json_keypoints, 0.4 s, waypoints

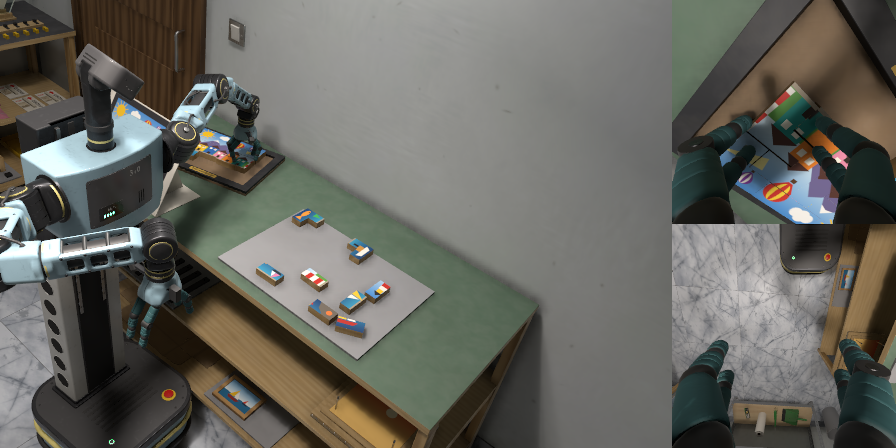R 461 -191 290, 0 0 -100, 0 100 0, 112, tips 19 -66 131, 19 66 131, -19 66 131, -19 -66 131. L -109 739 54, 0 0 -100, -56 -83 0, 65, tips 18 40 131, 19 -41 131, -19 -40 131, -19 40 131. Base. Camera 1186 -836 1301, -38 71 -59, 81 56 15
{"right": {"points": [461.3, -191.0, 410.0, 461.1, -257.0, 290.0, 461.1, -125.3, 289.9], "thumb": [18.6, -65.9, 131.2], "index": [18.6, 65.7, 131.2], "middle": [-18.6, 65.7, 131.2], "ring": [-18.6, -65.7, 131.2]}, "left": {"points": [-108.9, 739.5, 174.5, -132.7, 704.1, 54.5, -85.0, 774.4, 54.4], "thumb": [18.4, 40.3, 130.7], "index": [18.6, -40.8, 131.2], "middle": [-18.6, -40.2, 131.0], "ring": [-18.6, 40.3, 130.8]}, "base": [0.0, 0.0, 0.000]}

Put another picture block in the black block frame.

{"right": {"points": [461.5, -191.2, 409.9, 461.2, -257.1, 290.0, 461.3, -125.4, 289.9]}, "left": {"points": [-108.6, 739.4, 177.2, -132.6, 703.8, 57.2, -84.5, 774.5, 57.1], "thumb": [18.4, 40.6, 130.7], "index": [18.6, -41.2, 131.2], "middle": [-18.6, -40.6, 131.0], "ring": [-18.6, 40.0, 130.8]}, "base": [0.2, 0.0, 0.000]}
